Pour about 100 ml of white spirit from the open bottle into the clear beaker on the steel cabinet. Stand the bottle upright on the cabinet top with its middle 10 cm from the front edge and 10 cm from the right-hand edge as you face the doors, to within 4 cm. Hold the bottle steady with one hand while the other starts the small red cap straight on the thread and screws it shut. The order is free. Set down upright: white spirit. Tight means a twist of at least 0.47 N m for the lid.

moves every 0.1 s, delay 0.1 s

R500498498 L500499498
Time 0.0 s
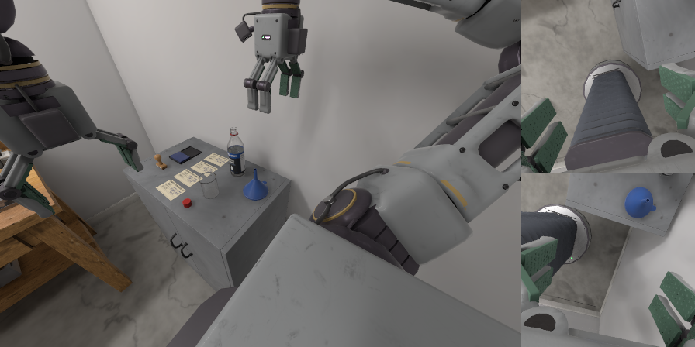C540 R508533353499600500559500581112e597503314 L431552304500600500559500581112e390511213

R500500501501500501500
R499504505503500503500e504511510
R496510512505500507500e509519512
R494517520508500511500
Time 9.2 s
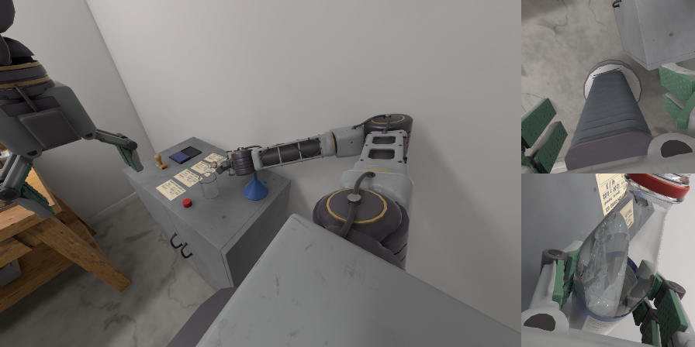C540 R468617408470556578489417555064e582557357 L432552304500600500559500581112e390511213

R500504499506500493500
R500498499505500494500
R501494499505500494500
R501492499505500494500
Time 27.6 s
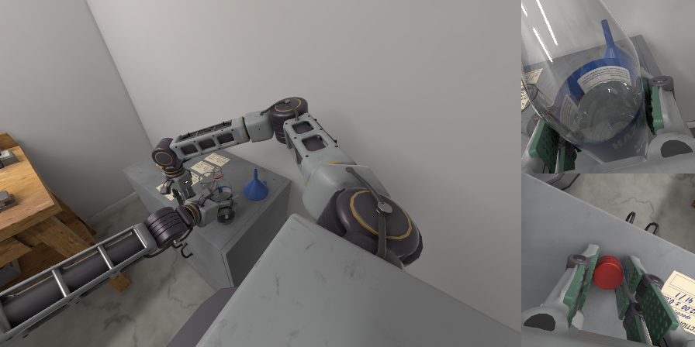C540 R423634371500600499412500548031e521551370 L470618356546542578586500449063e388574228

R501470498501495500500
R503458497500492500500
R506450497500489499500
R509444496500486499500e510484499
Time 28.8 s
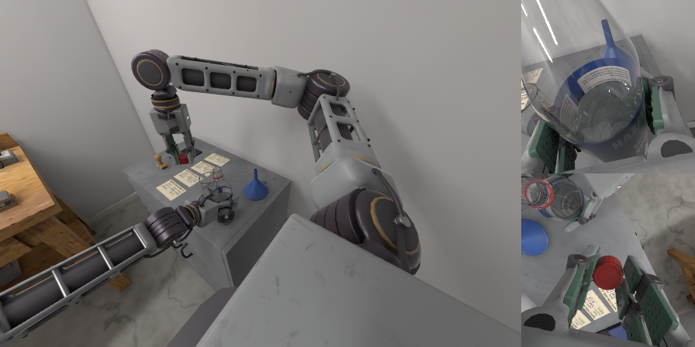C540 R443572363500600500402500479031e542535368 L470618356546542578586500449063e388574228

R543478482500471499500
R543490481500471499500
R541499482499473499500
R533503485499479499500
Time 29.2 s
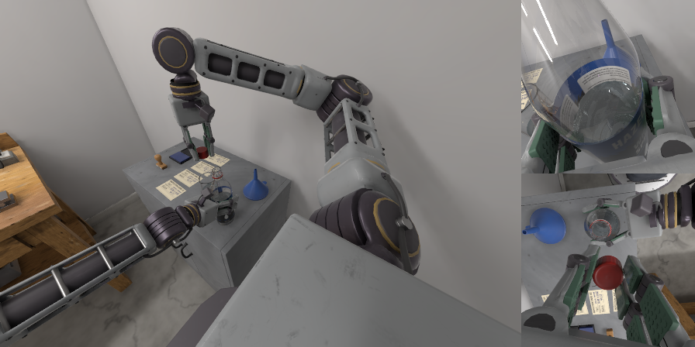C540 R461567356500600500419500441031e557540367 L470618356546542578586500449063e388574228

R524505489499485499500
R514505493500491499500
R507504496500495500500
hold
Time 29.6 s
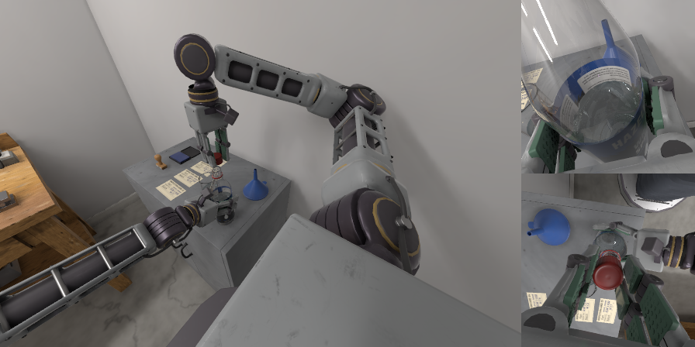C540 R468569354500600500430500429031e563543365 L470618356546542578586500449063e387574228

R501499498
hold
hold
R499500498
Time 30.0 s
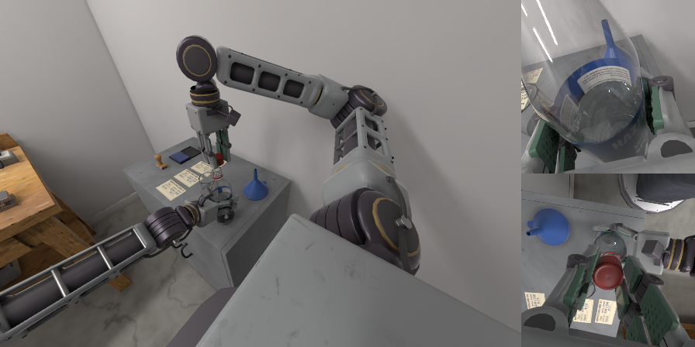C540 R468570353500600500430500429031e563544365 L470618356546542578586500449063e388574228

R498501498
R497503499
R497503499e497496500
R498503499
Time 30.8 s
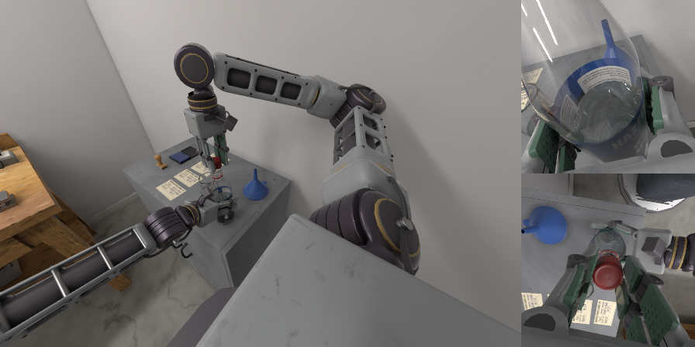C540 R466573354500600500430500429031e562543365 L470618356546542578586500449063e388574228

R500503498
R500503498
R500503498
R500503498
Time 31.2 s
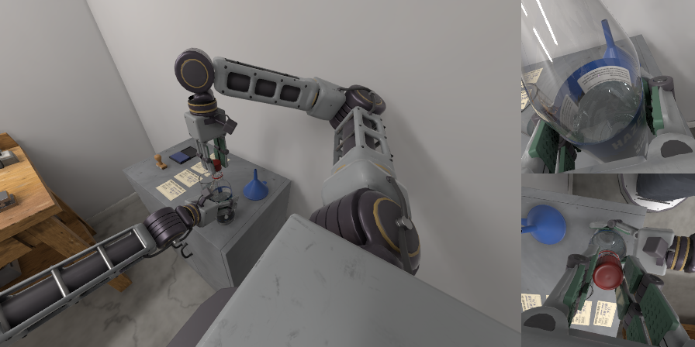C540 R466575353500600500430500429031e562543365 L470618356546542578586500449063e388574228

R499501497
R499499498
R499499500
R501499501
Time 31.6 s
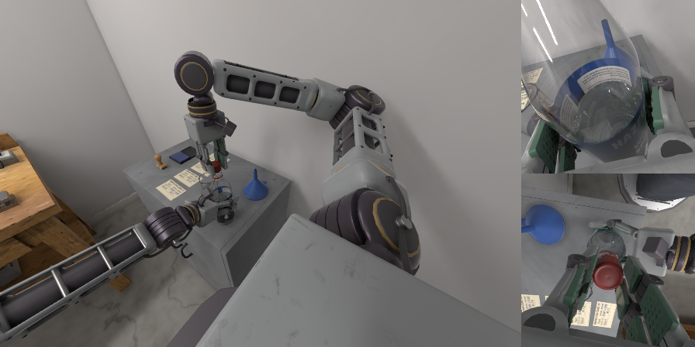C540 R465576353500600500430500429031e562544366 L470618356546542578586500449063e388574228

R503499501
R503499499
R502499497
R501499495
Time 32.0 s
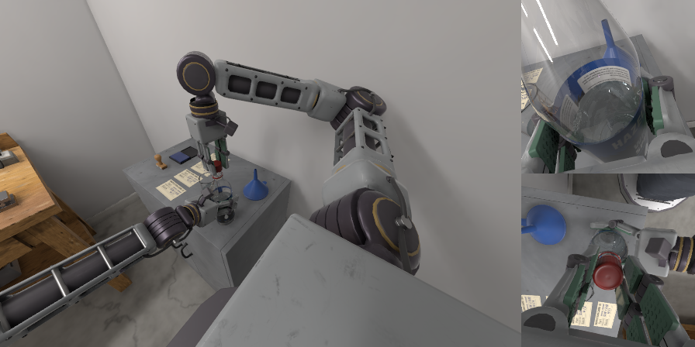C540 R466576354500600500430500429031e563544365 L470618356546542578586500449063e387574228

R499499495
R498500497
R499502499
R500503500
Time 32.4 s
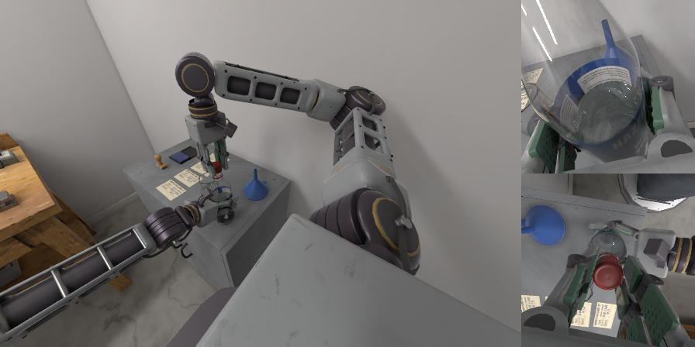C540 R466577353500600500430500429031e563544366 L470618356546542578586500449063e388574228

R501504500
R501503499
R500503498 L501499499
R500503498
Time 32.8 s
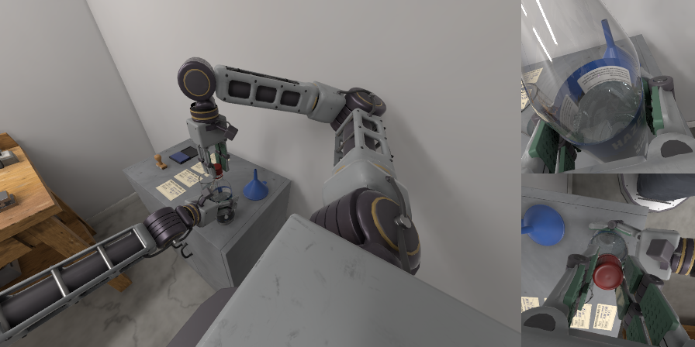C540 R466579354500600500430500429031e563545365 L470618356546542578586500449063e388574228

R500502498
hold
R500500498
hold
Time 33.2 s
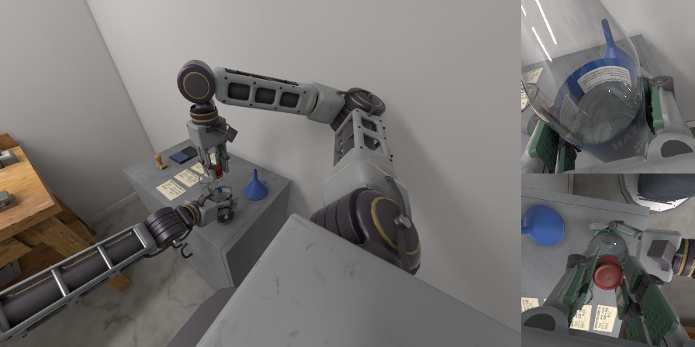C540 R466580354501600500430501429031e563545366 L470618356546542578586500449063e388574228

hold
R500500498500511500500
R500500498500524500500
R500499498500533501500
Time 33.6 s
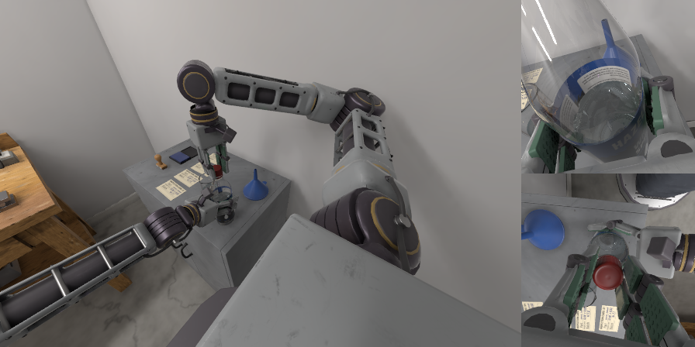C540 R466580354501600500419501441031e563545366 L470618356546542578586500449063e388574228

R501500498500538501500
R500499498500541500500e500498500
R500500498500542500500
R500500498500542500500
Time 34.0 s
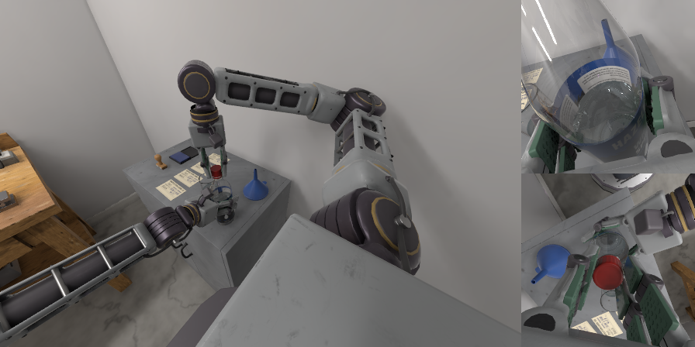C540 R466580354500600500400500497031e563545365 L470618356546542578586500449063e388574229

R501500498500542500500
R501500498500541500500
R500500498500541500500e498498500
R500500498500542499500
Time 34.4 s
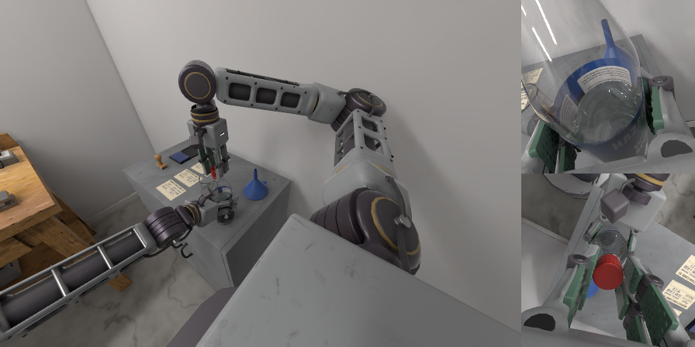C540 R466580354500600500417500555031e563545365 L470618356546542578586500449063e388574229

R500500498500542499500
R501500498500541500500
R501500498500541499500e499497500
R501500498500541499500
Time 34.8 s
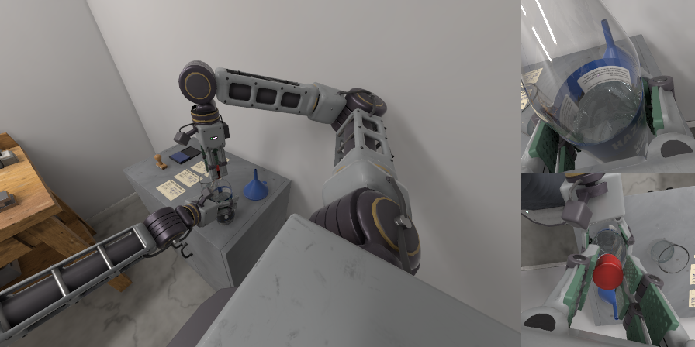C540 R466580354499600500464500593031e564544365 L470618356546542578586500449063e388574228

R500500498500542499500
R501500498500542499500
R501500498500542499500
R501500498500541499500
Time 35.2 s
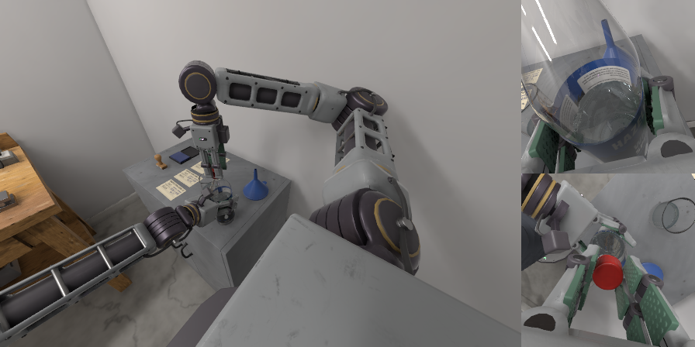C540 R466580354499600500526500597031e564545365 L470618356546542578586500449063e388574228

R501500498500541499500e497495500
R501500498499541499500
R501500498499542499500
R501500498499542499500
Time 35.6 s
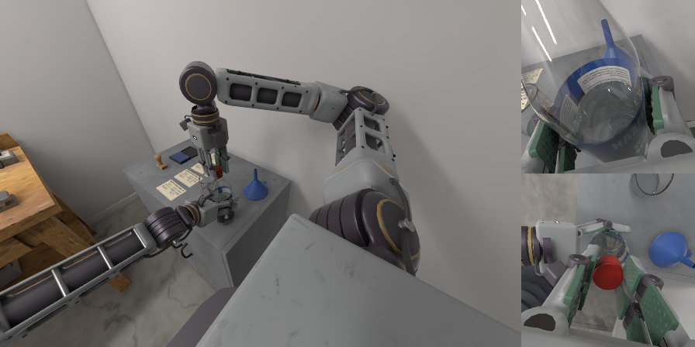C540 R466580354499600501577500564031e564544365 L470618356546542578586500449063e388574229

R500499498499541499500
R500500498499541499500
R501500498499542499500
R501500498499542499500e498496500
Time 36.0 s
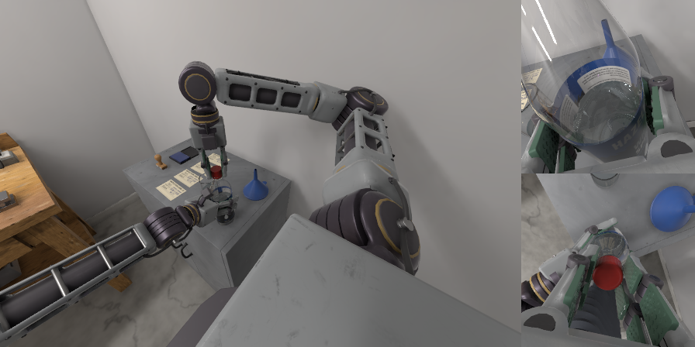C540 R466580354499600501600501507031e564544365 L470618356546542578586500449063e388574228

R501499498499541499500
R500499498499539499500
R500499498499537499500
R500499498499531499500
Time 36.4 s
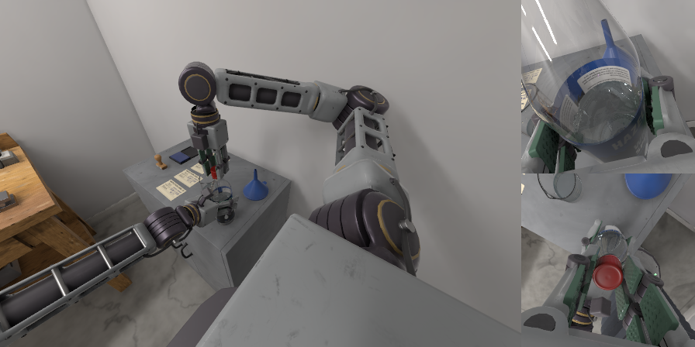C540 R466581354500600501587501451031e564543365 L470618356547542577586500448063e388573229

R501499498499523500500
R501499499499514500500 L500499499501499501504
hold
R500499499
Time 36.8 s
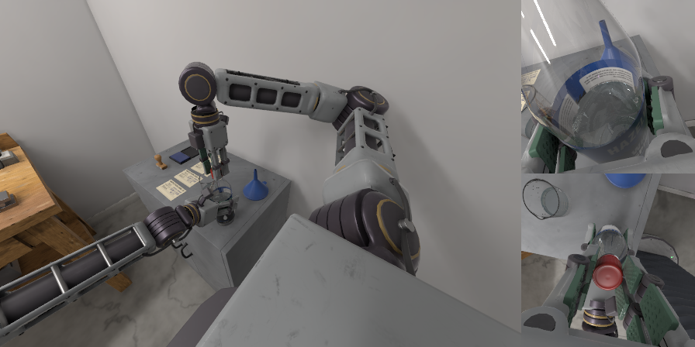C540 R466581354500600500576501435031e564544365 L470618356548542577585500447063e388571229

hold
hold
hold
R500499498500506499500
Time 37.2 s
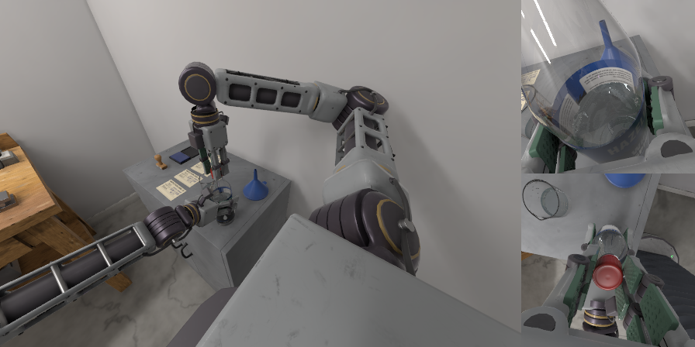C540 R466581354500600500576500435031e564544365 L470618356548542577585500447062e388572229

R500499499500508499500
R501499499499508500500
R501499499499508500500
hold
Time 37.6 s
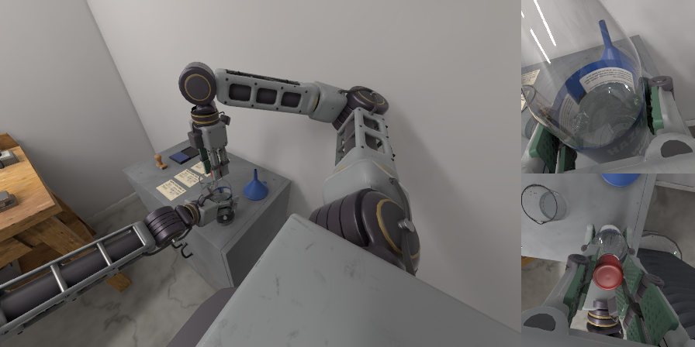C540 R466581353499600500570501429031e564544365 L470618356548542577585500447062e388571230

hold
hold
R500499499500502499530
hold
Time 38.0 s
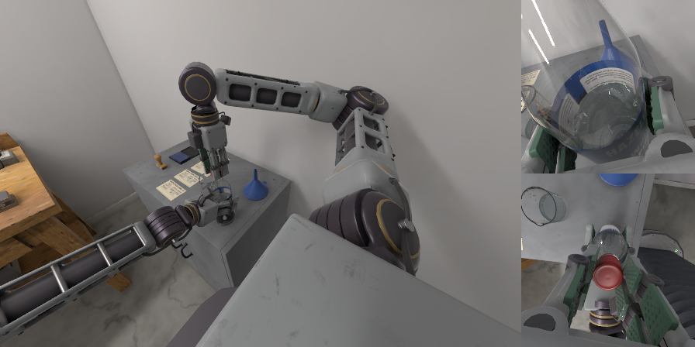C540 R466581354500600501569501428039e564544365 L470618356547542578585500448062e388572229

L500499498500498500500
hold
hold
hold
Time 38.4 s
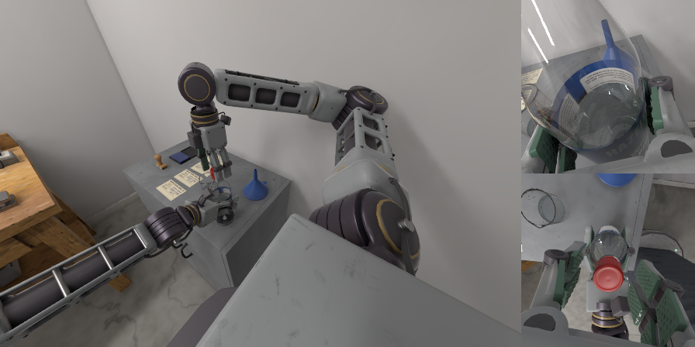C540 R466581354500600500568500427062e564544365 L470618356546542578586500449062e388575228

R501497498 L501499498500500500510
R501493498
R500487498500500500505 L501499499500500500514
R500480498e497492500
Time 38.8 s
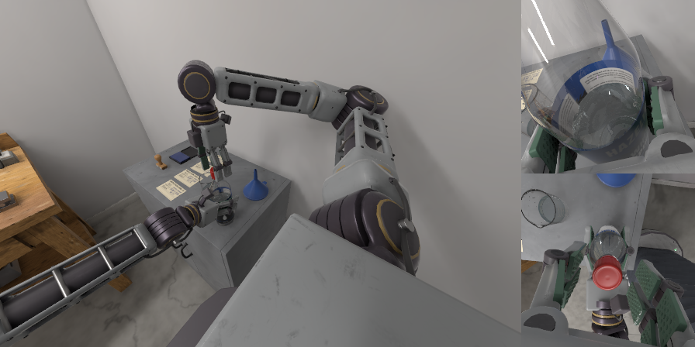C540 R466578353500600500568500427062e563543365 L470618356546542578586500449062e388575228

R500474499500500500510e494490500 L499498496500500500531
R500469499e494489500 L497496493
R500468499500500500504e493488500 L494491488500500500538
R500471498 L490488481
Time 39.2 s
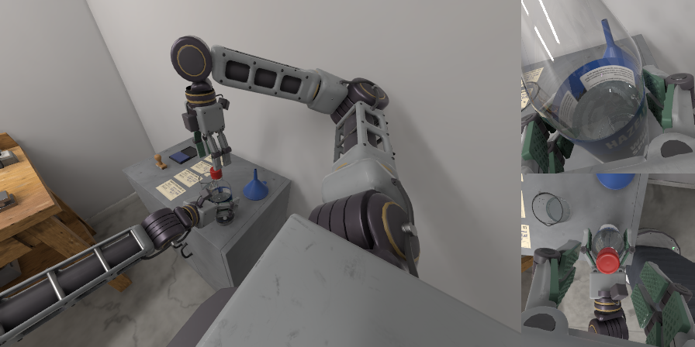C540 R466566354500600500568500427077e561538365 L468617354546542578586500449102e386574226

R500477498 L486485475500500500508
R500485498 L484484470
R501491498 L485484471
L487486475
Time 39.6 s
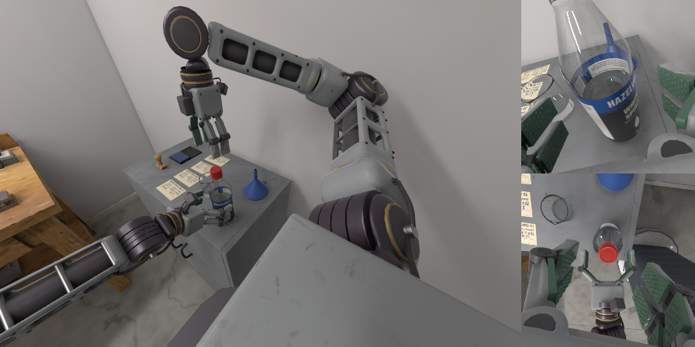C540 R466560354500600500568500427076e560536365 L462611343546542578586500449110e379569215

R501498499500501500503 L491489481
L494492487
R500499499500500500500 L497495492
hold
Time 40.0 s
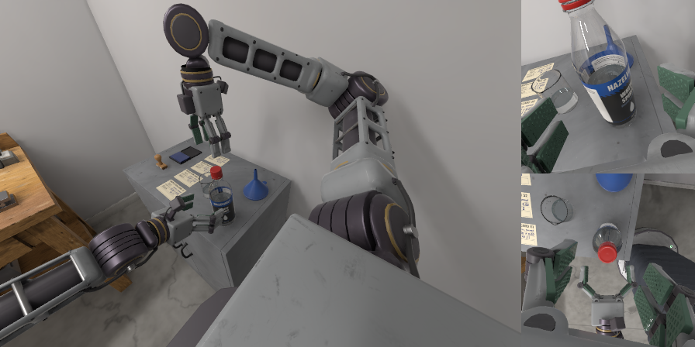C540 R466560354500600500568500427080e560536365 L458608337546542578586500449110e376565209

L500498498
hold
hold
hold
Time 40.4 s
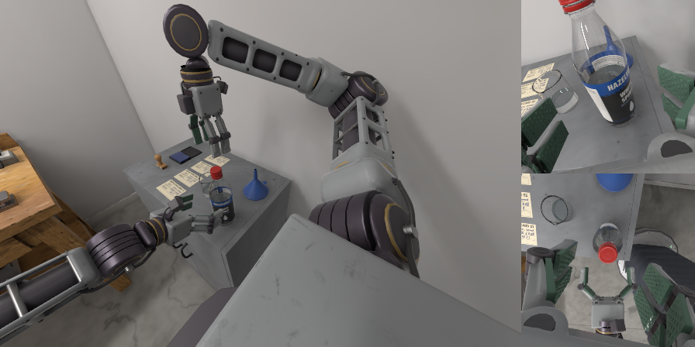C540 R466560354500600500568500427080e560536365 L458607337546542578586500449110e376565209

hold
hold
hold
hold
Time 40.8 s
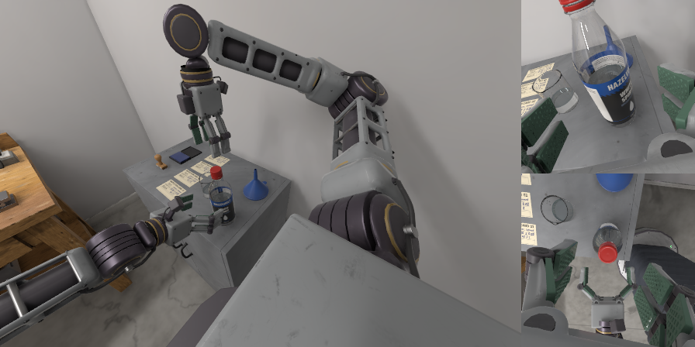C540 R466560354500600500568500427080e560536365 L458607337546542578586500449110e376565209

hold
hold
hold
hold
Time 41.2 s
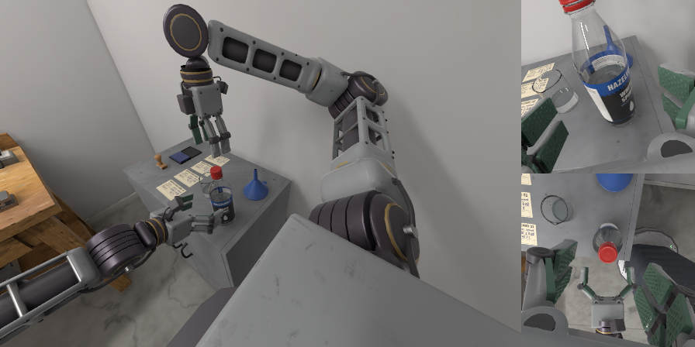C540 R466560354500600500568500427080e560536365 L458607337546542578586500449110e376565209

hold
hold
hold
hold
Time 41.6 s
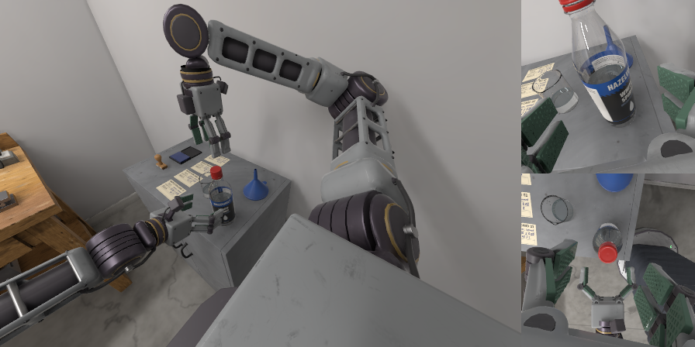C540 R466560354500600500568500427080e560536365 L458607337546542578586500449110e376565209

hold
hold
hold
hold
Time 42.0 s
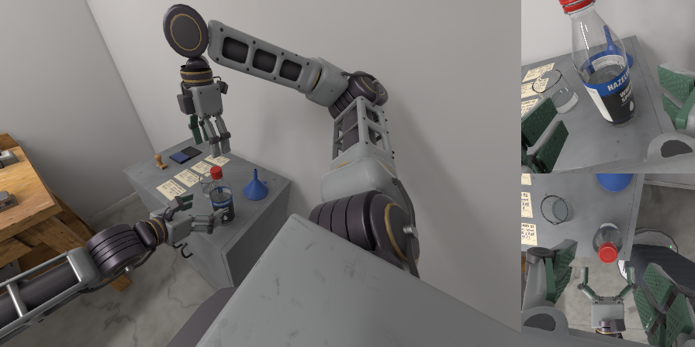C540 R466560354500600500568500427080e560536365 L458607337546542578586500449110e376565209

done
